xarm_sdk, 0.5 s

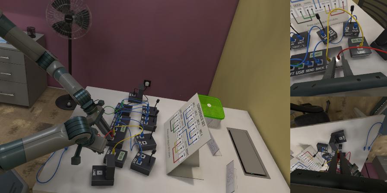R 705 -251 228, 23 53 -82, -92 40 0, 11. L 756 41 59, 61 -17 -78, -26 -96 0, 23. Base. Camera 727 -1003 949, 15 85 -51, 99 -8 15
right.set_servo_cartesian([704.8, -250.6, 227.8, -179.9, 35.3, -113.6])
right.set_gripper_position(71)
left.set_servo_cartesian([756.3, 41.1, 59.1, 179.9, -39.0, -15.2])
left.set_gripper_position(154)
base.move(0.0, 0.0, 0.0)

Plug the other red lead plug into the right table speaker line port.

right.set_servo_cartesian([704.4, -250.4, 227.1, -179.9, 35.3, -113.6])
right.set_gripper_position(0)
left.set_servo_cartesian([718.6, 50.4, 114.4, 179.9, -38.9, -15.2])
base.move(-0.2, -0.2, 0.0)
